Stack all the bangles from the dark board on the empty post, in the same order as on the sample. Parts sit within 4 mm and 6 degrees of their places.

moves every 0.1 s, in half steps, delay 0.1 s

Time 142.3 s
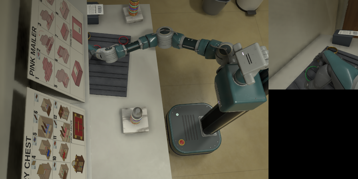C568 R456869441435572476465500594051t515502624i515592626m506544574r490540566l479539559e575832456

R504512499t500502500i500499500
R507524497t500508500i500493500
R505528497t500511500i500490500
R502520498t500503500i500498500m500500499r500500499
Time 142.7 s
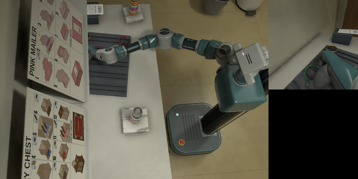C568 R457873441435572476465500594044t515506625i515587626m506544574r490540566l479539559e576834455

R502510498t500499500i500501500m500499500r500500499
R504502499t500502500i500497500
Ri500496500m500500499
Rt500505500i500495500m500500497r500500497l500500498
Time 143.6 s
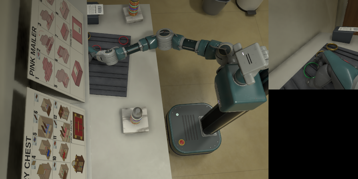C568 R457875441435572476465500594036t515511625i515582626m506543569r490540561l479540556e576835455

R502484498m500501498
R505468495i500495500e498484508
R511446488500496502500e500476518
R518432479500494502500
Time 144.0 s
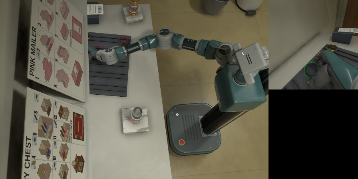C568 R457871441435572476465500594036t515512624i515582625m506544567r490541560l478540554e576832457

R535428464498490500500
R551430445498484500500
R562440431498480502500
R565450425498478502500e520492532
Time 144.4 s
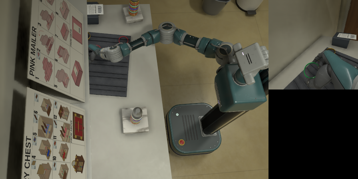C568 R465856432437571469457500590036t515512624i515582625m506544567r490541560l478540554e580829465

R568458422498476502500e519488530
R568456422498474502500e517486528
R570458422498472502500
R570458422498472502500
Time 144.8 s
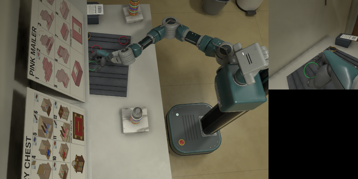C568 R482846413443570456440501580036t515511624i515582625m506544567r490541560l478540554e584826471

R568458422498470502500
R568458422498470502500
R568456424497470504500e504486509
R568458424495470503500e501482506
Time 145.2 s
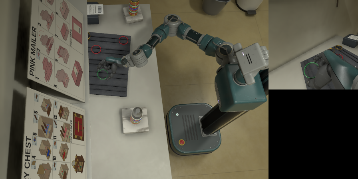C568 R495838398452568445426501567036t515511624i515582625m506544567r490541560l478540554e585825473

R568458422496470501500
R568460422498470502500
R569462420498472502500
R569464420498474502500
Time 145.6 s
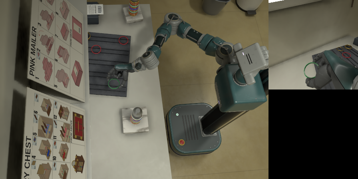C568 R511828380465566434412501547036t515511624i515582625m506544567r490541560l478540554e583823471

R571468418498476502500
R571474418498478502500e478494475
R568482422498480502500e476492467
R563488427498482502500e476498465
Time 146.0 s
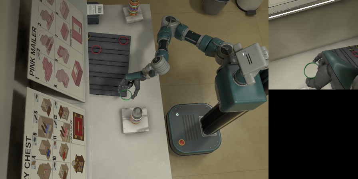C568 R526823362475565428405500533036t515511624i515582625m506544567r490541560l478540554e578821465

R555498435500488500500e477504463
R544502450500492500500e482506468
R531510465e490510480
R518516481
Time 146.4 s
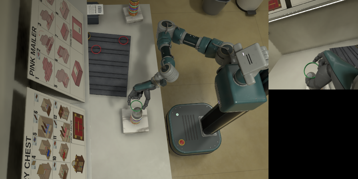C568 R536824352480564426404500526036t515511624i515582625m506544567r490541560l478540554e574822458

R510512492
hold
hold
hold
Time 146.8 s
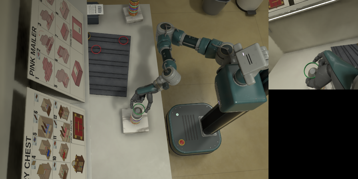C568 R537825351480564426404500526036t515511624i515582625m506544567r490541560l478540554e574823457

R499510496
R499524496
R500540498
R502548500
R502552500
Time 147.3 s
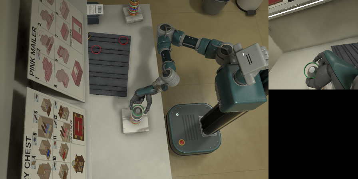C568 R536831351480564426404500526036t515511624i515582625m506544567r490541560l478540554e575828458

R502552500e516524513
R502544498500498502500
R502536498
R502526498
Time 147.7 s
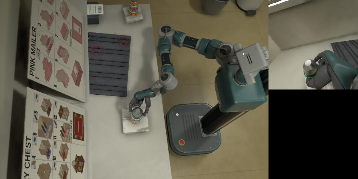C568 R536842351480564426403500525036t515512624i515582625m506544567r490541560l478540554e578833459

R502518498
hold
R502502498
hold
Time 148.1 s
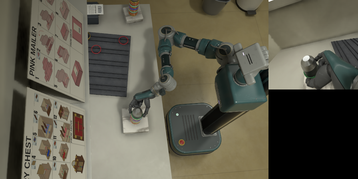C568 R536845351480564426403500525036t515512624i515582625m506544567r490541560l478540554e579835460

hold
R504498501t500502500i500498500
R504498503t499500500i500499500
R503500505t500499500i500501500
R505500507t500498500i500502500
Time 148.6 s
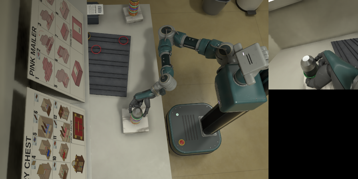C568 R536845351480564426403500525037t515511624i515582625m506544567r490541560l478540554e579835460

R507496516t500498500i500503500
R509492526t500497500i500503500
R509490547t500492500i500508500m500500503r500500502l500500502
R506490564502502500500m500499505r500500503l501499503e538474565
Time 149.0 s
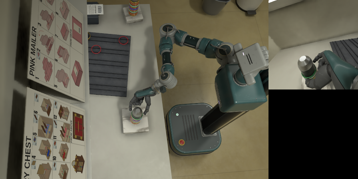C568 R538844356480564426403500525042t515508624i515586625m506544567r490541560l478540554e583833467

R489494579502506498500m500499505r500501503l500499504e545466570
R471502588500510498500m500500504r500500502
R456508591502514498500r500500502l500500502
R448514588502518498500r500499503
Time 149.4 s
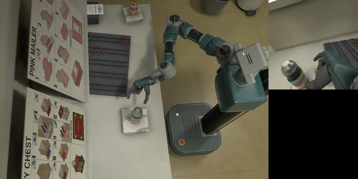C568 R532844377476565428405500532051t515502624i515592625m506544573r490541564l478539559e593828480

R447514585502522498500m500500501r500500502
R446514587502524498500r500499501e533486529
R446512587502526498500e526484523
R447514585504526499500e519488516
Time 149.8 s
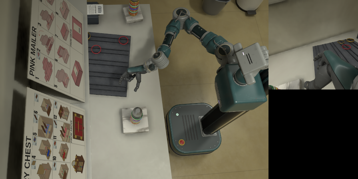C568 R519847396465566434412501548051t515502624i515592625m506544574r491540566l479539559e600825486

R447514583504528499500e514494511
R447512585504528499500e513498509
R447512585502528498500e506496503
R447514585503530496500
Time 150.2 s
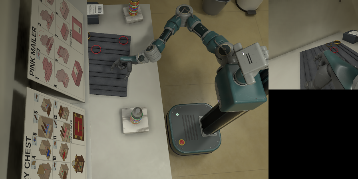C568 R509850412455568442422501562051t515502624i515592625m506544574r491540566l479539559e603824488

R447514585505530497500
R447512583504528499500
R447514583504526499500
R445514583502526498500
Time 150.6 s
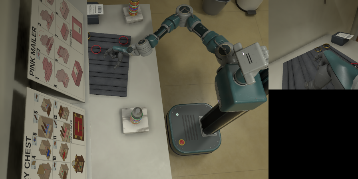C568 R495854434445571456438501579051t515502624i515592625m506544574r491540566l479539559e602824487

R445512585502524498500e484500489
R447514583502522498500e482498488
R453522576504518499500e482504486
R459532565504514499500e485512485
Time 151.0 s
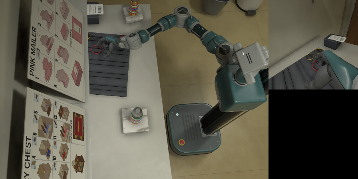C568 R482858452440572466451501587051t515502624i515592625m506544574r491540566l479539559e598825484

R470542547502510500500e487516485
R485548526e492518488
R496540511500504500500
R500528502
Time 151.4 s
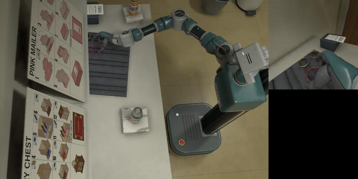C568 R478866460438572469455500590051t515502624i515592625m506544574r491540566l479539559e596828482

hold
R502502498
hold
R502498498
R502500498t500504500i500497500
